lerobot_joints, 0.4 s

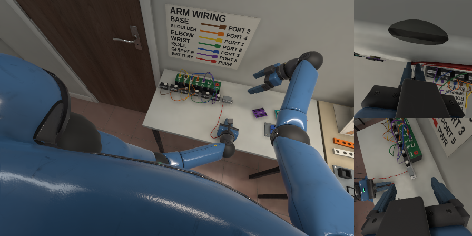R joints 3 46 58 34 -101 -83, 688 -125 198, 3 54 -84, 100 -5 0, 94. L joints -50 11 68 -60 -53 -100, 539 -88 21, 87 5 -50, -6 100 0, 12. Torso joints 732. Camera 88 24 817, 41 17 -90, 39 -92 0
{"right_j1.pos": 2.9, "right_j2.pos": 45.6, "right_j3.pos": 57.7, "right_j4.pos": 33.7, "right_j5.pos": -101.1, "right_j6.pos": -82.7, "right_grip.pos": 100, "left_j1.pos": -49.8, "left_j2.pos": 11.1, "left_j3.pos": 68.3, "left_j4.pos": -60.3, "left_j5.pos": -52.9, "left_j6.pos": -99.9, "left_grip.pos": 13, "t1.pos": 731.7}

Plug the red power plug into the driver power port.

{"right_j1.pos": 2.8, "right_j2.pos": 45.6, "right_j3.pos": 57.7, "right_j4.pos": 33.7, "right_j5.pos": -101.1, "right_j6.pos": -82.7, "right_grip.pos": 100, "left_j1.pos": -48.3, "left_j2.pos": 9.5, "left_j3.pos": 80.9, "left_j4.pos": -49.5, "left_j5.pos": -59.9, "left_j6.pos": -90.8, "left_grip.pos": 0, "t1.pos": 731.8}
